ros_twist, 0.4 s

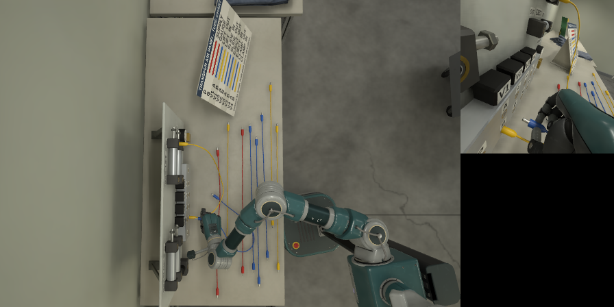R 624 -277 102, 34 -17 -92, -20 -97 10, 0, tips 18 35 106, 19 56 108, 7 45 63, -10 43 56, -21 38 54. Camera 467 -437 1320, -1 -7 -100, -98 18 0

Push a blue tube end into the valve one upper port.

twist: {linear: {x: 0.022, y: -0.002, z: 0.000}, angular: {x: 0.01, y: 0.06, z: 0.02}}
gripper: {position: 0.001}
thumb: {thumb_x: 0.000, thumb_y: 0.000, thumb_z: 0.000}
index: {index_x: 0.000, index_y: 0.000, index_z: 0.000}
middle: {middle_x: 0.000, middle_y: 0.000, middle_z: 0.000}
ring: {ring_x: 0.000, ring_y: 0.000, ring_z: 0.000}
little: {little_x: 0.000, little_y: 0.000, little_z: 0.000}
